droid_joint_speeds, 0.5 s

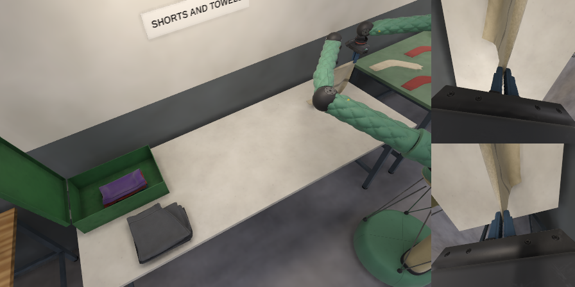R joints 114 27 -111 82 -68 83 -37, 892 -94 339, 0 1 -100, 100 -4 0, 6. L joints 104 31 -96 81 -79 93 -42, 902 130 338, 0 0 -100, -100 5 0, 6. Torso joints 677. Base. Camera -95 1289 1317, 63 -22 -75, -44 -89 -11

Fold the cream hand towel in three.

[0.11, -0.04, 0.05, -0.17, 0.10, 0.17, -0.17, 0.94, 0.14, -0.06, 0.04, -0.13, 0.10, 0.14, 0.02, 0.93, 0.000, 0.000, 0.000, 0.000]
